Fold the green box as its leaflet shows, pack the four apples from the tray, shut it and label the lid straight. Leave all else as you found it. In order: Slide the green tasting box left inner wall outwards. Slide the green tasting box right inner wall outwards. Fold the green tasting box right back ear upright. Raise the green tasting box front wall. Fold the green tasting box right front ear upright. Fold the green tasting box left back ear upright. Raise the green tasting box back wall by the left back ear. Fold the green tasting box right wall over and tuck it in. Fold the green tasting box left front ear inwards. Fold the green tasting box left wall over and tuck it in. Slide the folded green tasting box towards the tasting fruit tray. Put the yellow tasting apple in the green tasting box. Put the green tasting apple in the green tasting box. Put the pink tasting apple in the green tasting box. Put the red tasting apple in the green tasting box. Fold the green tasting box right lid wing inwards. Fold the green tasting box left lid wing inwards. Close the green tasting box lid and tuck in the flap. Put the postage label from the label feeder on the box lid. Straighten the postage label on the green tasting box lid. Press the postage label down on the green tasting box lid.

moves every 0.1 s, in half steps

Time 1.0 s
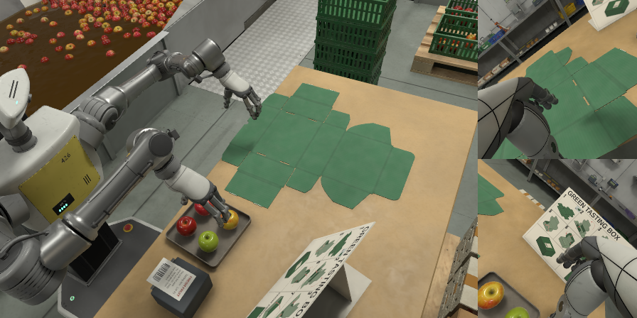C549 R460702385500600500589500454104t509490633i525612635m507613635r489613631e387659326 L480726503500600500411500546104t509510633i525388635m506387635r489387631e401716569

R496498500 L498498500
R496494500 L496494500
R498484500e502488502 L496482500e502484500
R498470500e504474502 L496468498e502470500
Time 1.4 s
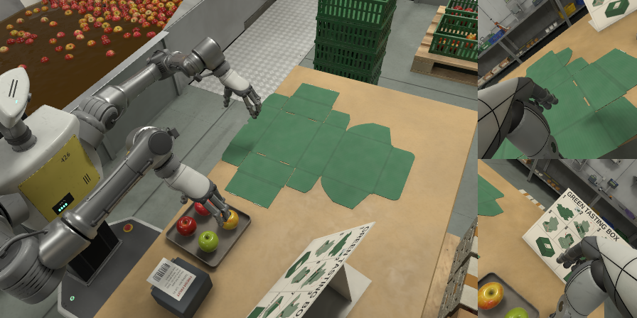C549 R460700385500600500589500454104t509490633i525612635m507613635r489613631e387658326 L480724503500600500411500546104t509510633i525388635m506387635r489387631e401715569

R496456500e502462502 L498456498e502458498
R496448498e502456502 L498446500e504452498
R496448498e502454502 L498446500e504450498
R496450500e502454502 L496450500e502452500
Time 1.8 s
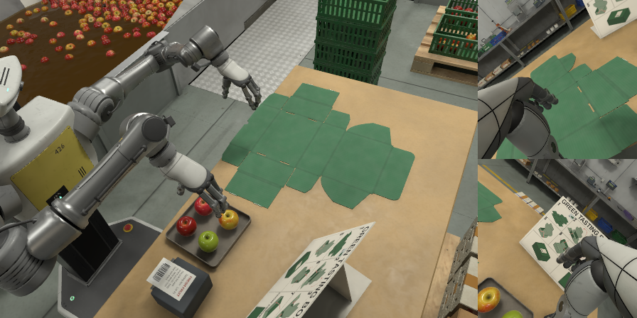C549 R460690385500600500589500454104t509490633i525612635m507613635r489613631e387648326 L480713503500600500411500546104t509510633i525388635m506387635r489387631e401706569

R498454500e502458502 L496454500e500456500
R498456500e504460502 L498456500e500456500
R498454500e504458502 L498454500e502454500
R496452500e502456502 L496452500e502454500
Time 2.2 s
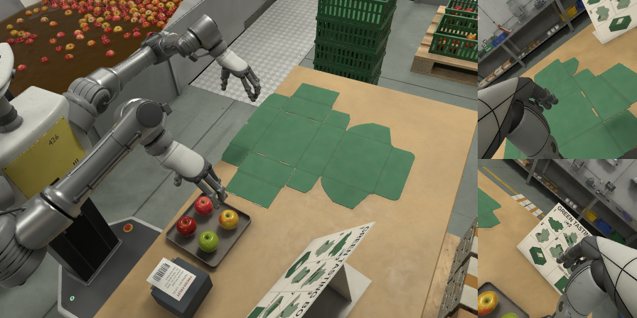C549 R460680385500600500589500454104t509490633i525612635m507613635r489613631e387639326 L480704503500600500411500546104t509510633i525388635m506387635r489387631e401696569

R496454500e502458502 L496452498e502454500
R496458498e502460502 L496456498e502456500
R496460498e504462502 L498458500e502460500
R496460500e504464502 L498460500e500460500
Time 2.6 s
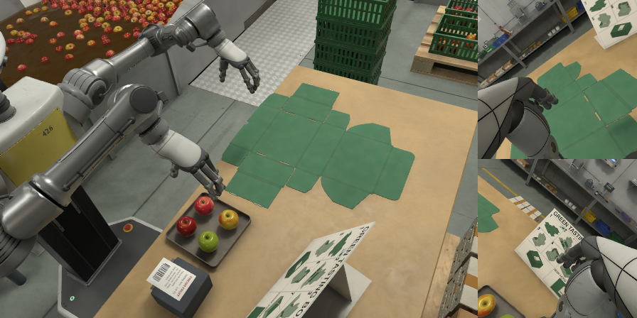C549 R460672385500600500589500454104t509490633i525612635m507613635r489613631e387630326 L480695503500600500411500546104t509510633i525388635m506387635r489387631e401688569

R498466500e506466501 L498466500e498464500
R498480500e504478500 L496480500e498476500
hold
hold
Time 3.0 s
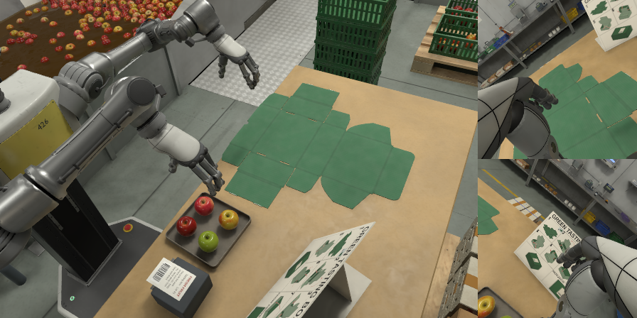C549 R460669385500600500589500454104t509490633i525612635m507613635r489613631e387625326 L480692503500600500411500546104t509510633i525388635m506387635r489387631e401683569

hold
hold
hold
R488512501518498498500 L504510484498500500500
R480530504538494498500 L513526469496500502500
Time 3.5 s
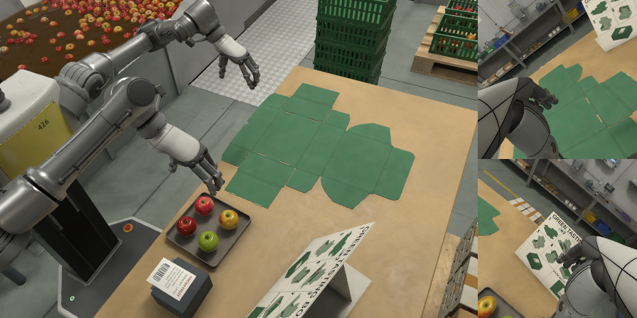C549 R460669386500600504589502454104t509490633i525612635m507613635r489613631e386627324 L480693502500600499411500546104t509510633i525388635m506387635r489387631e401683569

R470550503563490496500 L524544444496502504500
R460558502581490494500 L528554424494504503500
R448548495591496491500 L527554412494506503500
R437530486594500489500 L523548408494506501500
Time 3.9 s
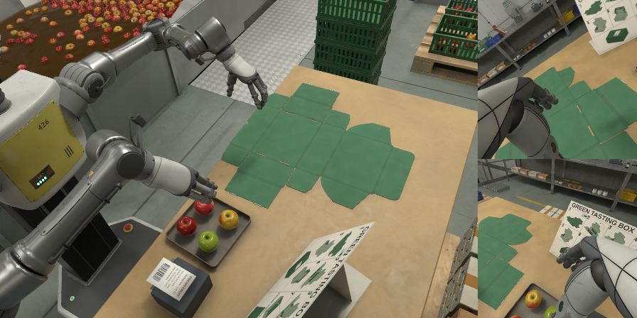C549 R453680389503585553592519465104t509490633i525612635m507613635r489613631e376651302 L486704488496600496412498548104t509510633i525388635m506387635r489387631e409679565

R426510475592506487500 L518540403496508502500e564502462
R419496462590512489500 L512536399496510500500e571526449
R414482451587516491500 L508530396498510498500e575544437
R415472445585518496500 L505526392500512498500
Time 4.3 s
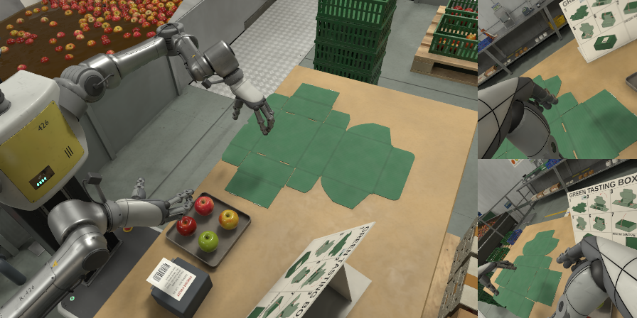C549 R438678383514537592592530474104t509490633i525612635m507613635r489613631e348679286 L490712467495600495416498554104t509510633i525388635m506387635r489387631e423683556

R424464452581516514500 L501522390500514496500
R437458462579510532500 L497518389503514494500
R446454473578504544500 L493514391503514494500
R452454477577502550500 L490510395505514494500
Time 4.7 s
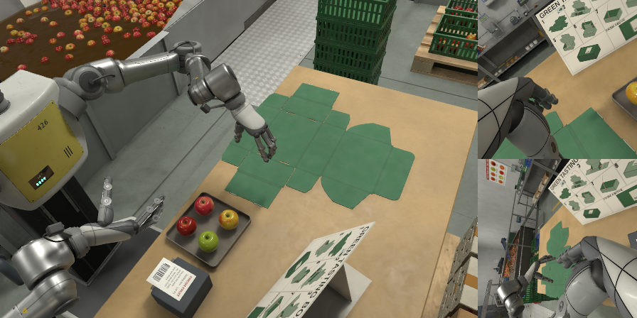C549 R424668375522487597581558490104t509490633i525612635m506613635r489613631e327693283 L490717444497600498421499562104t509510633i525388635m506387635r489387631e437692539

R456454480577500552500 L488504414505512494500
R458454480575498554500 L488500439503510494500
R468456481573494555500 L491500469500506496500
R480458480569490557500
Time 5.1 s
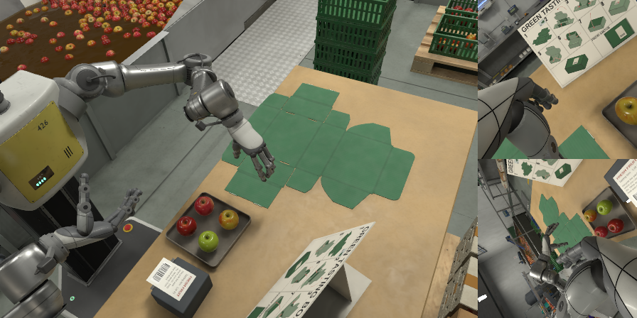C549 R417657370535450579553580528104t509490633i525612635m506613635r489613631e319697283 L488718430500600501426500567104t509510633i525388635m506387635r489387631e444696528

R492462479567486559500
R498464478566484561500 L500498502
R502464478566482561500
R502464478564482561500
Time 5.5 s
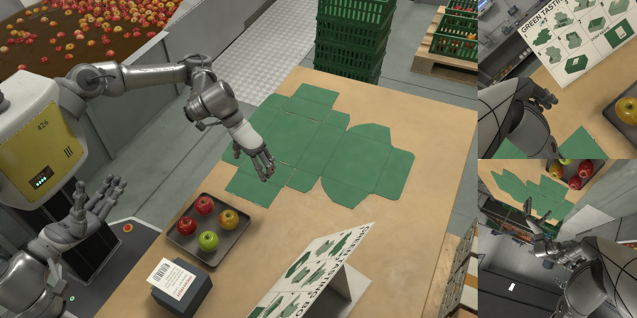C549 R417649364554437556512571569104t509490633i525612635m506613635r489613631e318700284 L488718430500600500426500567104t509510633i525388635m506387635r489387631e444696528

R502462476563484558500
R505464472561488556500
R516468461554500544500
R529474449545516531500
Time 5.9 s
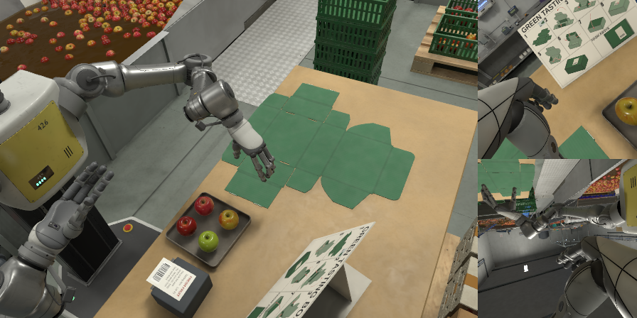C549 R420642357575443534484534593104t509490633i525612635m506613635r489613631e318700284 L488718430500600500426500567104t509510633i525388635m506387635r489387631e444696528

R545480434534534519500
R554486421523548512500
R553490411517556508500
R546494406518556506500
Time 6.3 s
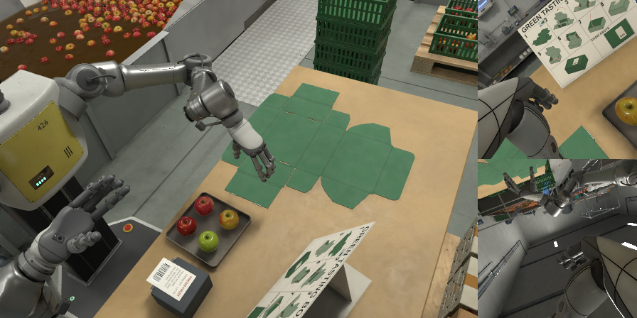C549 R432639339586449499510514599104t509490633i525612635m506613635r489613631e317700284 L488718430500600500426500567104t509510633i525388635m506387635r489387631e444696528

R534500403518556506500
R526504400517556508500
R514508397519556508500e498492498
R508514400523554510500
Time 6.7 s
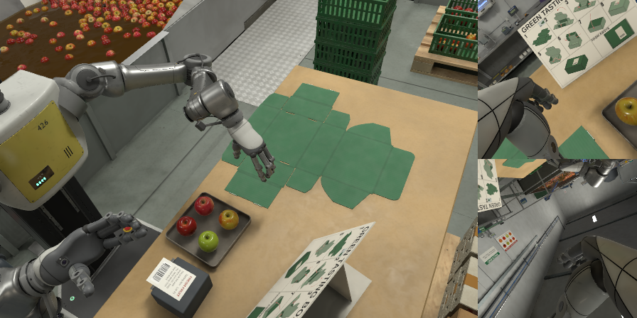C549 R438640317580456459546502589104t509490633i525612635m506613635r489613631e315698283 L488718430500600500426500567104t509510633i525388635m506387635r489387631e444696528

R507532408535544516500
R508548418550534519500
R507568432566524525500
R506578444576518526500
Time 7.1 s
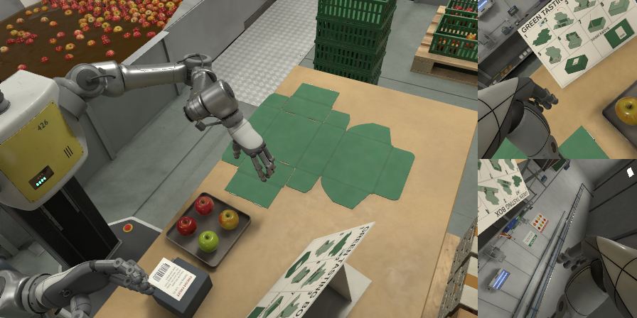C549 R440652298571487431567483572104t509490633i525612635m506613635r489613631e316697283 L488718430500600500426500567104t509510633i525388635m506387635r489387631e444696528

R502588456580516526500
R499594468580516528500
R494598479578518528500
R487598487577520530500
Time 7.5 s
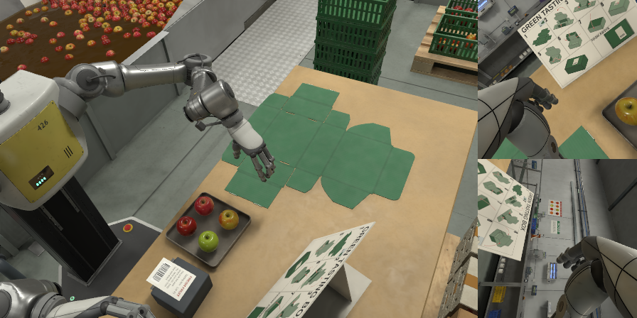C549 R440674290560541432580462547104t509490633i525612635m506613635r489613631e317699284 L488718430500600500426500567104t509510633i525388635m506387635r489387631e444696528

R480598498575522532500
R475596506573522531500
R468596515569526533500
R462592522567528537500
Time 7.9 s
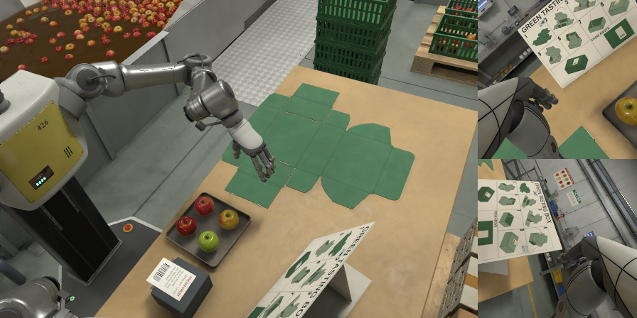C549 R434697292536583458593466512104t509490633i525612635m506613635r489613631e318702285 L488718430500600500426500567104t509510633i525388635m506387635r489387631e444696528

R455586530563528538500e508504503
R450580533559528538500
R455566530547524533500
R468546523534518525500
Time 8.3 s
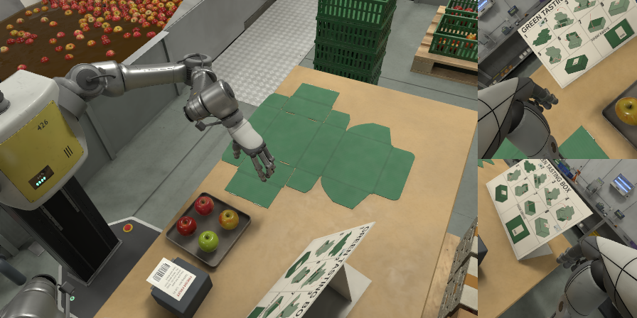C549 R424715300507599492598492483104t509490633i525612635m506613635r489613631e318704286 L488718430500600500426500567104t509510633i525388635m506387635r489387631e443696528

R483522512519510514500
hold
R498498502
hold
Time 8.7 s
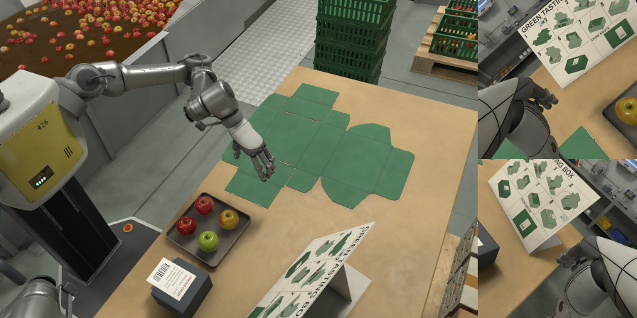C549 R422718302500600500598500479104t509490633i525612635m506613635r489613631e318704286 L488718430500600500426500567104t509510633i525388635m506387635r489387631e443696528

R498498500
hold
R496498500
R496496500 L496496502
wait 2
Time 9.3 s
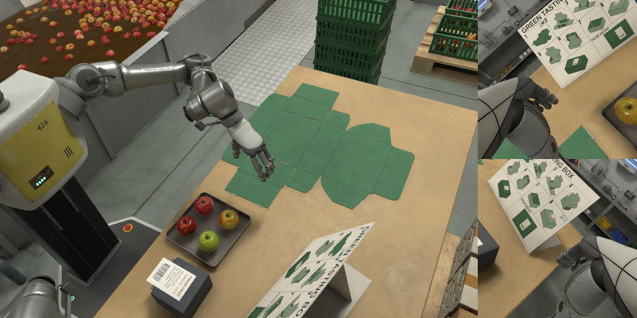C549 R421718301501600500598499479104t509490633i525612635m506613635r489613631e318704286 L488717430500600500426500567104t509510633i525388635m506387635r489387631e443696528

hold
hold
B499503500
B497508500
B495515499
